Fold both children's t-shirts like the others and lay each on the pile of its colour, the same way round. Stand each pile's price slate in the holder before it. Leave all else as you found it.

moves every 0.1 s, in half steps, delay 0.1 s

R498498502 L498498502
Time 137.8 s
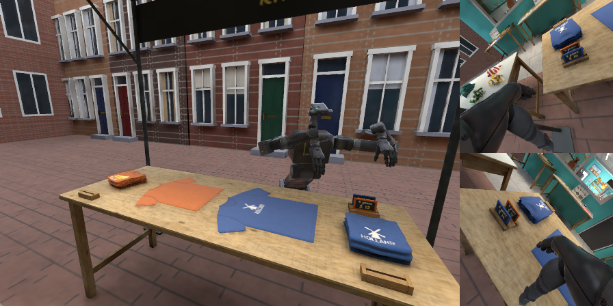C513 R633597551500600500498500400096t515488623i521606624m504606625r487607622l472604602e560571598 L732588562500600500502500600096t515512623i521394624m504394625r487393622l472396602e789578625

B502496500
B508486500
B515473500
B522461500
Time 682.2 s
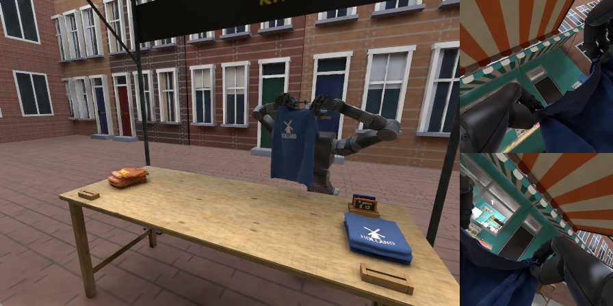C513 R579505575452556432468417455000t517542622i521559626m505557625r488552622l472554609e556517675 L613510542434556450545583533000t515460625i525448626m504449625r488453621l472451609e721537543

R500552502507502493500 L502552502507500493500
R500554502507500493500e492508497 L500552502507500493500e511514495
R500554502507500493500e492508499 L498552502507500493500e508512497
R494548497507500495500e491510495 L494546497505500495500e503512494
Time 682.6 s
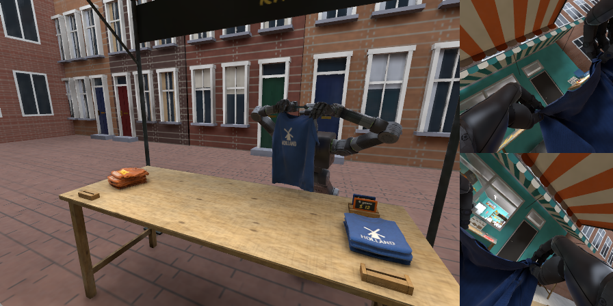C513 R579517575454562436464421450000t517542622i521559626m505557625r488552622l472554609e554519674 L613522542437562453549579538000t515460625i525448626m504449625r488453621l472451609e723540542

R486544488507500493500e488516488 L488544488507500493500e497514492
R477542479507500493500e486518486 L479540479507500493500e489512490
R468540471505500493500e486522486 L469536474507500493500e483512490
R462538466505500495500 L466534469505500495500e477512489
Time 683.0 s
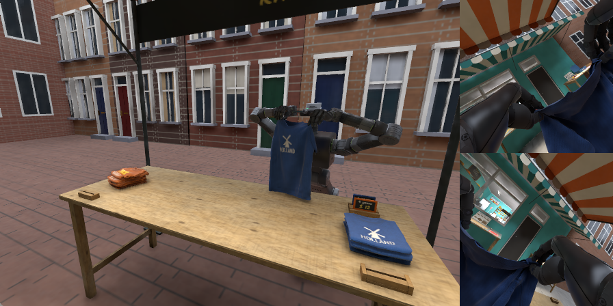C513 R575527571457566439460425447000t517542622i521559626m505557625r488552622l472554609e551523672 L610531538440567456552575541000t515460625i525448626m504449625r488453621l472451609e721543540

R461538464507500495500 L464534467505500495500e477512489
R465534465507500495500 L466532469505502495500e477510491
R468536467507500493500 L468534469507500493500e479508491
R470536470505500493500 L470534472507500493500
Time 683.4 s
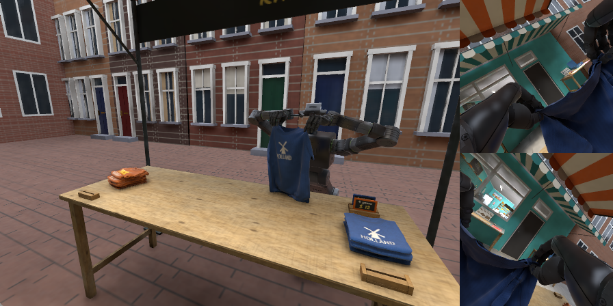C513 R568535564460571442457430443000t517542622i521559626m505557625r488552622l472554609e549527668 L603539531443571459556570544000t515460625i525448626m504450625r488453621l472451609e716545538

R472538472505500493500r500499500 L471536474507500495500
R469538474505500495500 L473534474505500495500
R471534474505500495500 L473532474505500495500
R471534474507500495500 L473532474505500495500
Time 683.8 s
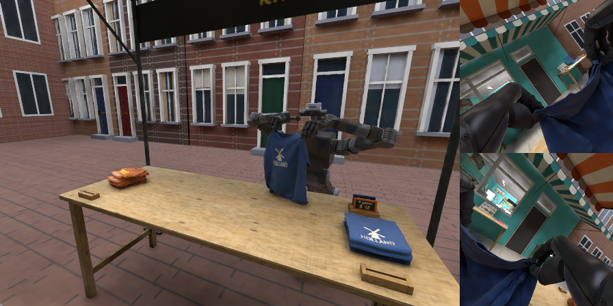C513 R562542558463575445454434441000t517542622i521559626m505557625r488551622l472554609e546532665 L598546526446575462558566547000t515460625i525448626m504450625r488453621l472451609e712547536

R473534474507500493500 L473534474507500495500
R473534474505500495500 L475532474507500495500
R473532474505500495500e496516485 L473530476505500493500e478502495
R473532476505500495500e498514486 L475528476505500495500e476500497
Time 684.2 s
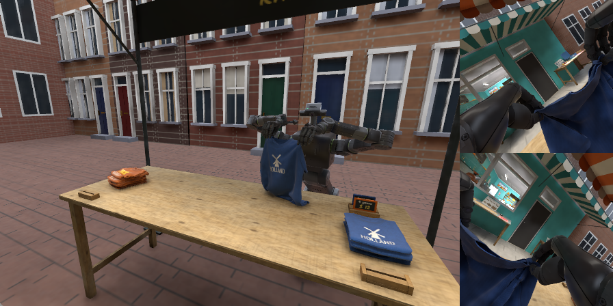C513 R557550552466579448452439438000t517542623i521558626m505557625r488551622l472554609e545536661 L592553520449579466561561550000t515460625i525448626m504450625r488453621l472451609e707549535

R475530476505500495500m500495498e498514484 L475528478505500495500
R475530476505500495500 L477530479505500495500
R475530476505500495500 L477528477505500495500
R475528476505500495500 L477526477505500495500
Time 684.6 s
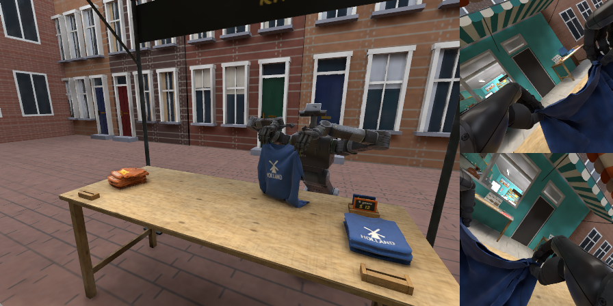C513 R551557547470582452449443435000t517542623i521558626m504556625r488551622l472554609e545539658 L587560515452582469564557552000t515460625i525448626m504450625r488453621l472451609e702550535

R477526479505500495500 L477526479505500495500
R479524479505500495500 L478524481505500497500
R478524481505500495500 L478522481505500497500
R478524481505500497500 L480522481505500497500
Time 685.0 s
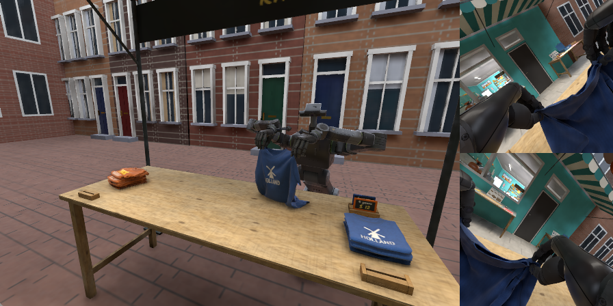C513 R546564541473585455447448433001t517542623i521558625m504556625r488551622l472554609e544542654 L582566510456585472566552554000t515460625i525448626m504450625r488453621l472451609e698552534

R480524481503500496500e502510484 L480522481505500497500
R482522481503500496500 L482520481503500496500
R482518483503500496500 L482518483503500496500
R482518485505500497500l500499500 L484516486503500496500
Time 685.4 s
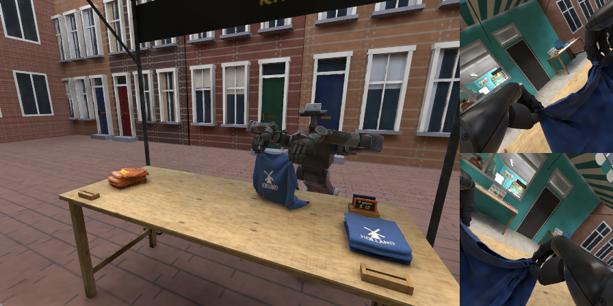C513 R542569537476587458445452432001t517542623i521558625m504556625r488551622l472554609e545544651 L577571505458587475567549556000t515460625i525448626m504450625r488453621l472451609e693554534

R484518486 L486516486503498496500e477498503
R486516486502500498500 L486516488503498496500
R488512488503500496500 L488512488502500498500
R493506495 L493508495
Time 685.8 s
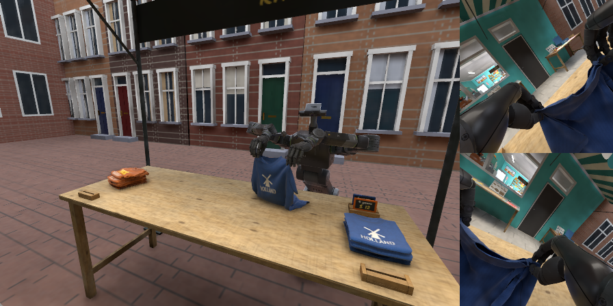C513 R539572534477589459445454431001t517542623i521558625m504556625r488551622l472553609e545547648 L575575503460589476568546557000t515460625i525448626m504450625r488453621l472451609e689554534

R498500500
hold
hold
hold
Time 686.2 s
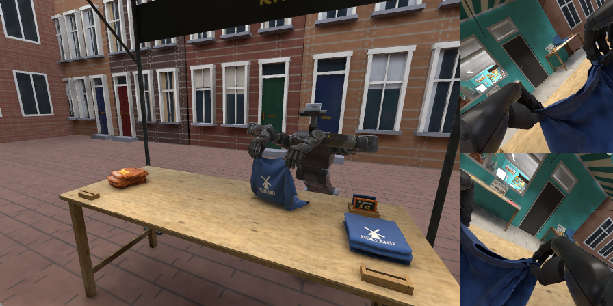C513 R538573534478589460444455430001t517542623i521558625m504556625r488551622l472553609e545547648 L574575502460589477568546557000t515460625i525448626m504450625r488453621l472451609e689554534

hold
hold
hold
hold
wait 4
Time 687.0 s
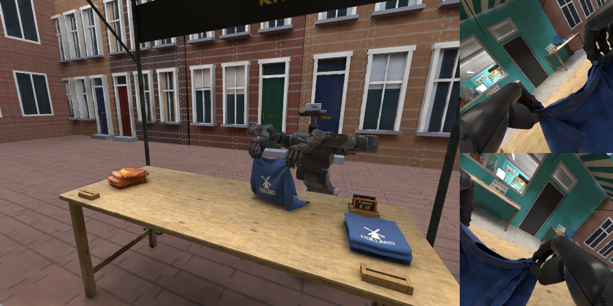C513 R538573534478589460444455430001t517542623i521558625m504556625r488551622l472553609e545547648 L574576502460589477568546557000t515460625i525448626m504450625r488453621l472451609e689554534

R503498505
R505498505 L503498505 B502499500
R505496507 L507498507 B504499500
R505496509 L507498509 B505499501
R507498511 L509498509 B506499501
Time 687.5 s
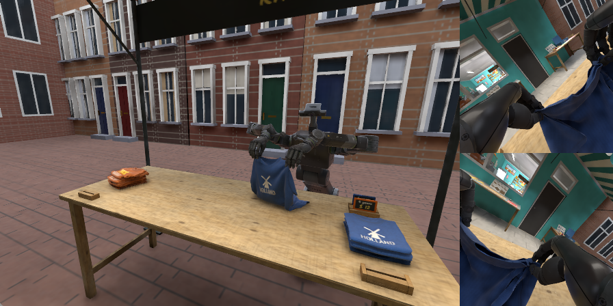C513 R538573533478589460444455430001t517542623i521558625m504556625r488551622l472553609e544547648 L574576502460589477568546557000t515460625i525448626m504450625r488453621l472451609e689554533

R512498512 L512496512 B507498501
R514498514 L512496514 B508498500
R514498516 L514496516 B509498501
R514498516500502500500 L514498516 B510498501
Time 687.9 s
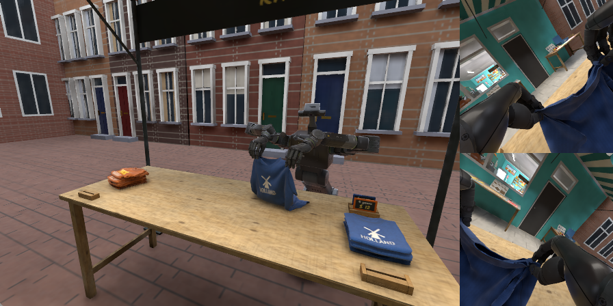C513 R538573534478589460444455430001t517542623i521558625m504556625r488551622l472553609e541546647 L574575502460589476568546557000t515460625i525448626m504450625r488453621l472451609e689554531

R518498519 L518498517502502498500 B512497501
R520498519e498492512 L518498519 B513497501
R519498521e499492510 L517498521 B513497502
R521498521e498492512 L519498521 B513497502
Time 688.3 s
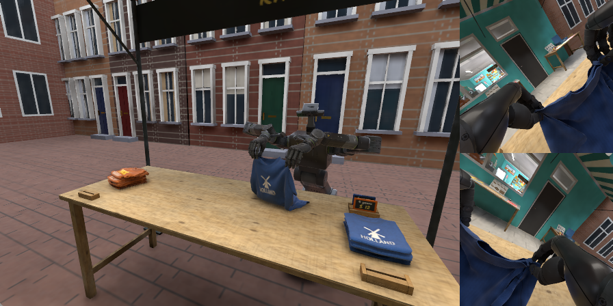C513 R538573533478589460444455430001t517542623i521558625m504556625r488551622l472553609e536545645 L574576502461589477569545557000t515460625i525448626m504450625r488453621l472451609e689554528

R525494524 L523496523 B514496501
R523498525 L525496524 B515496501
R523498523 L523498523 B516496501
R523500523 L523498521 B517496502
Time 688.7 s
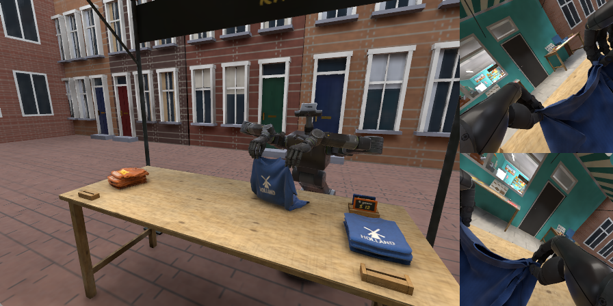C513 R538573534478589460444455430001t517542623i521558625m504556625r488551622l472553609e530544644 L574576502461589477568545558000t515460625i525448626m504450625r488453621l472451609e689554524

R527496526500502500500 L523498525500502500500 B517496502
R525498526 L525496526e526496502 B517496502
R527496526 L525498526e524494501 B517496501
R526496528 L527496526 B517496502
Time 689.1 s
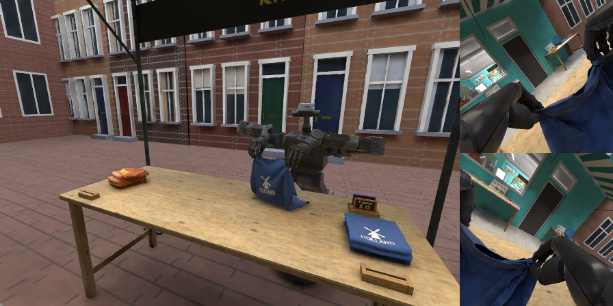C513 R538573533478589460444455431001t517542623i521558625m504556625r488551622l472553609e524543640 L574575502460589477568545557000t515460625i525448626m504450625r488453621l472451609e688554520

R524500528 L525500526 B517496502
R525500526 L523496525500502500500 B517496502
R527496526500502500500e503488506 L525496526 B517496501
R525498526e505486505 L523498523 B516497501
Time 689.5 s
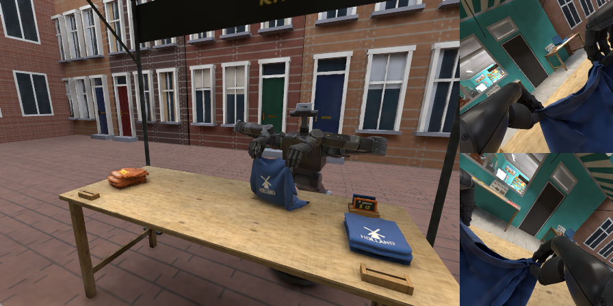C513 R538573533478589460444455431001t517542623i521558625m504556625r488551622l472553609e518542637 L573576502460589477568545557000t515460625i525448626m504450625r488453621l472451609e688554516

R525496526 L525498524 B516497502
R525498524 L523498523 B516496502
R523498523 L523498523 B515496502
R519498523 L519498523 B514497501
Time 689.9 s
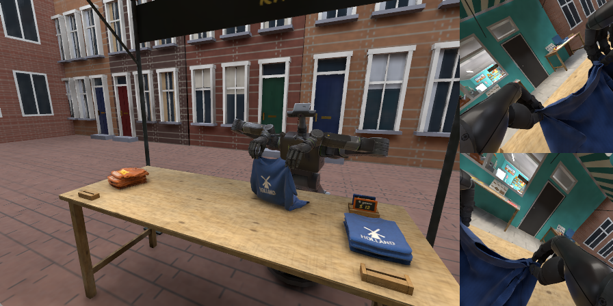C513 R538573533478589460444455430001t517542623i521558625m504556625r488551622l472553609e514540633 L574576501460589477568545558000t515460625i525448626m504450625r488453621l472451609e687555512

R521496523 L521496523 B514497501
R522496519 L520498519500502500500 B513497501
R520500519 L518498519e516498504 B512497501
R518500519500502500500 L516498518e513492506 B511497501
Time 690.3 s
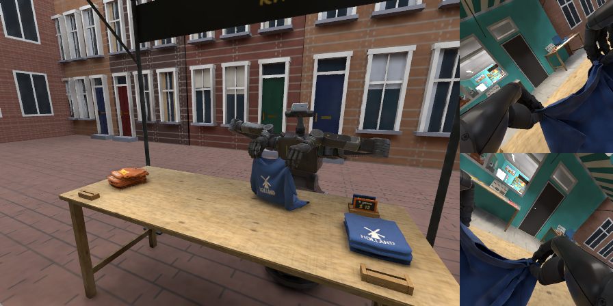C513 R538573533478589460444455430001t517542623i521558625m504556625r488551622l472553609e509539630 L573575501460589477569545557000t515460625i525448626m504450625r488453621l472451609e687555510

R516498518 L514496516e512496504 B511497501
R514498516 L514498516e510504501 B510498501
R510496512 L510498514e506504501 B508498501
R511498510 L511500510e508498503 B506499501
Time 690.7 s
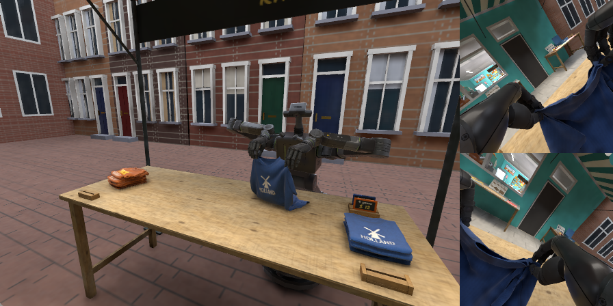C513 R537573533478589460444455431001t517542623i521558625m504556625r488551622l472553609e507538627 L573576501460589477568545557000t515460625i525448626m504450625r488453621l472451609e686555508

R510496512 L510496512 B506499501
R509496511 L509496509 B505499500
R505498507 L505496507 B503499500
R501500504 B502499500
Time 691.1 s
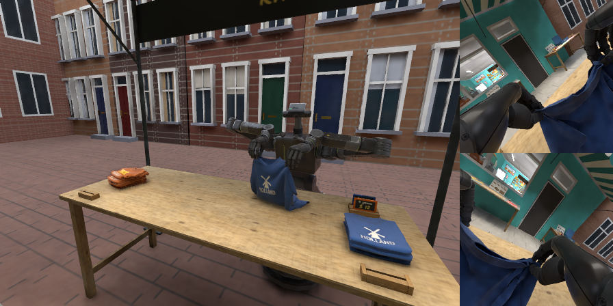C513 R537573533478589460444455431001t517542623i521558625m504556625r488551622l472553609e505538625 L573576501460589477568545557000t515460625i525448626m504450625r488453621l472451609e686554507

R501498504
hold
hold
hold
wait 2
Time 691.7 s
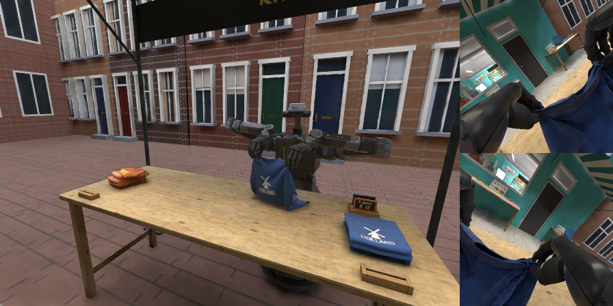C513 R537573533478589460444455430001t517542623i521558625m504556625r488551622l472553609e505538625 L573575501460589477568545557000t515460625i525448626m504450625r488453621l472451609e686554507

hold
R493508495502500498500 L495506495502500498500
R486518488503500496500 L488516488503500496500
R480526481505500497500 L482526481505500497500
R477530479505500497500 L479528479505500497500
R477532475505500495500 L479532479505500495500
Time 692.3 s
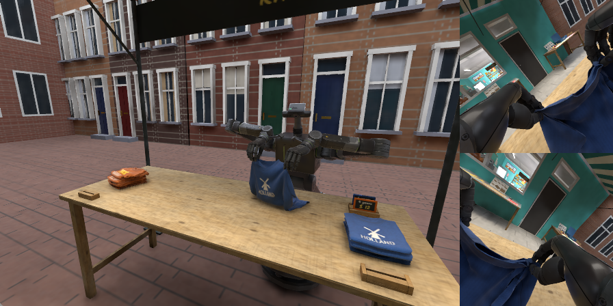C513 R534578529480590462443458429001t517542623i521558625m504556625r488551622l472553609e504541624 L570580498463591480569542559000t515460625i525448626m504450625r488453621l472451609e683556506

R473536474505500493500 L477534477505500493500
R472538472505500493500 L473536474505500493500
R470540472507500493500e496522487 L472536472505500495500
R468540469507500495500e498522484 L470540472507500495500
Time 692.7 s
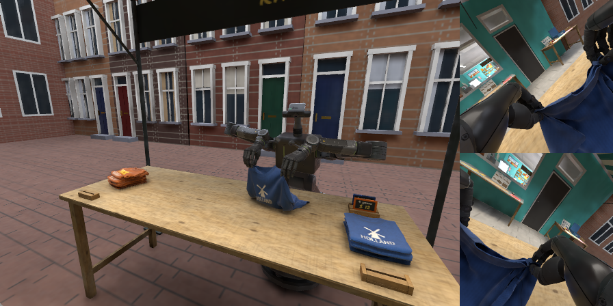C513 R529585524484593466441463428001t517542623i521558625m504556625r488551622l472553609e503547621 L565587493467593483571536560000t515460625i525448626m504450625r488453621l472451609e677558504

R466542467507500493500e498522484 L470542470507500493500e465506493
R467546465507500493500e499528482 L468544467507500493500
R467544465505500493500e501526478 L468538467507500493500
R465548465507500493500 L468544467507498493500
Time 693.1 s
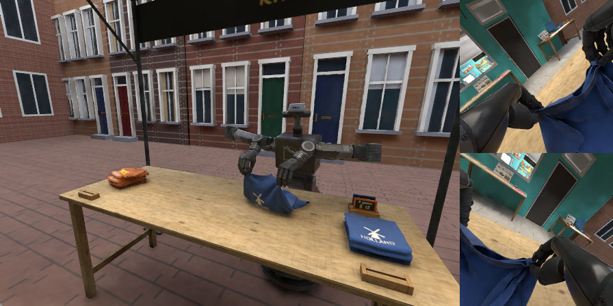C513 R522595516489595471440470426001t517542623i521558625m504556625r488551622l472553609e502552617 L559596486471595488573530562000t515460625i525448626m504450625r488453621l472451609e669560503

R463544464507500493500 L466544467507498493500
R463546464507500491500 L465544465507500493500
R465548465507500491500 L465544465507500493500
R463548464507500493500 L467544465507500491500
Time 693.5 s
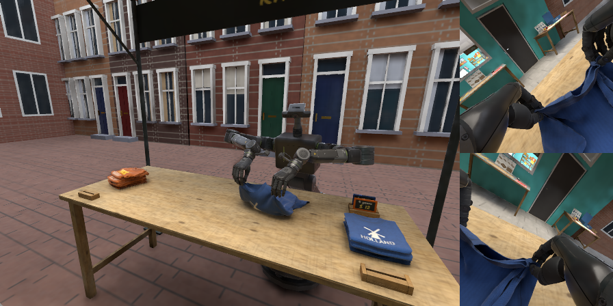C513 R514606508495597478438480424001t517541623i521558625m504556625r488551622l472553609e503558612 L551607478477597495574521564000t515460625i525448626m504450625r488453621l472451609e660563502

R465546465507500493500e513526467 L466544467507500491500e445516502
R464544467507500493500e515524466 L466540467507500493500e443512506
R466542467507500493500 L466538469507500493500e443520506
R466542467507500493500 L468538469507500493500e440526508
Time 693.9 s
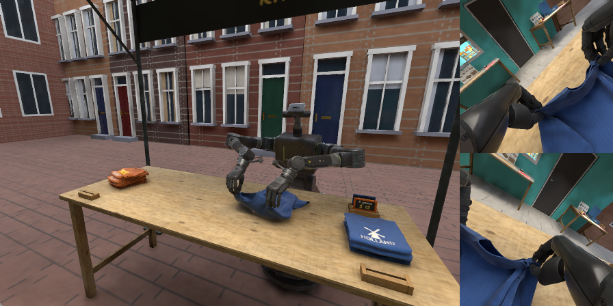C513 R507616500501599484438487423001t517541623i521558625m504556625r488551622l472553609e506563606 L544616471483599500575512564000t515460625i525448626m504450625r488453621l472451609e649566502

R466540469507500493500 L470538470507500493500e440528510
R468534469505500493500 L470532470505498495500
R471532474505502495500 L473532474505498495500
R475530474505502495500m500495498 L475530476505500495500
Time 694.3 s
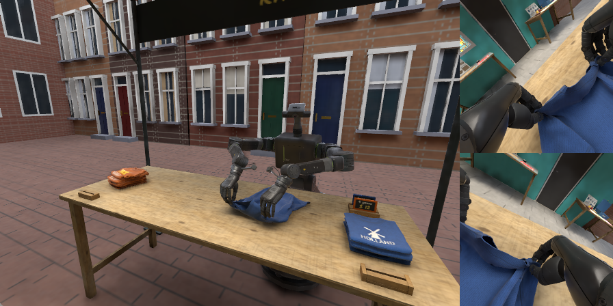C513 R500625494506599489437495423001t517541623i521558625m504556625r488551622l472553609e510570598 L538625464488599505576505565000t515460625i525448626m504450625r488453621l472451609e637572505

R477526477505500495500 L477526479505500495500
R479524479505500497500 L478522481505500497500
R480518483503500496500 L484518486503500496500
R489510490 L491510491
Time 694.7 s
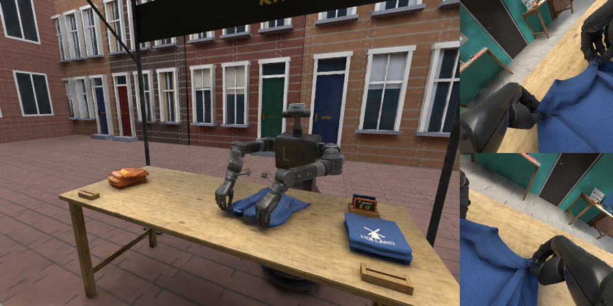C513 R496629490509599492437499422001t517541623i521558625m504556625r488551622l472553609e517575591 L534629460491599509576501565000t515460625i525448626m504450625r488453621l472451609e626577509

hold
R502496502500500502500
hold
hold
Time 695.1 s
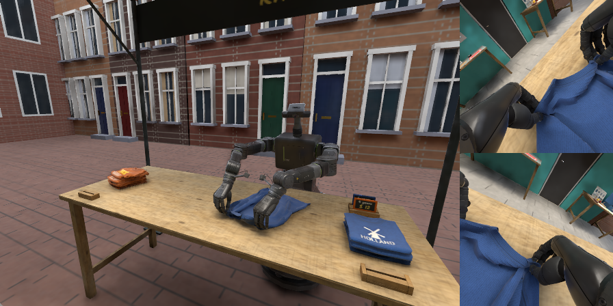C513 R495630489509599492437500422001t517541623i521558625m504556625r488551622l472553609e518576590 L533630459492599509576500565000t515460625i525448626m504450625r488453621l472451609e624577510

hold
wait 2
L504496503
hold
hold
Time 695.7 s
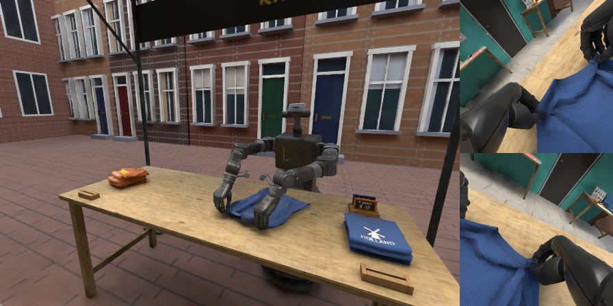C513 R495631488509599492437500422001t517541623i521558625m504556625r488551622l472553609e518576590 L534630459492599509576500565000t515460625i525448626m504450625r488453621l472451609e625577510

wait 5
R502500502 L499502504502500500500
R500504500t500512496i499491497m500497499r500502500l500502500 L498506502t502480492i495512495m500504498r500499500l500499500
R496506497t499501499i500498499m500502500r500507500l499507500 L496506499t501493497i496503498m500498500r500493501l500494500
R494504497t499495501i500501500m500503500r500508500l501507500 L494504497t501497499i497500499r500495500
